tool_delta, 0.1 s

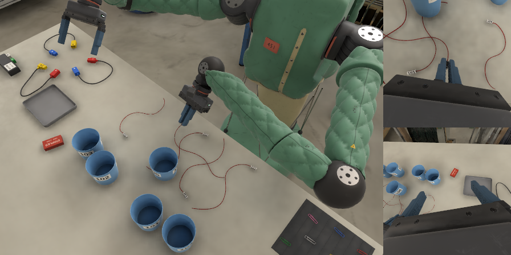R -354 556 714, -32 67 -67, -92 -5 39, 110. L -31 802 603, -45 78 -43, -70 -1 72, 8. Camera 840, 0 81 58, 100 0 0

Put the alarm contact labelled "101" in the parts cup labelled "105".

R499500500 L532491462500500500492
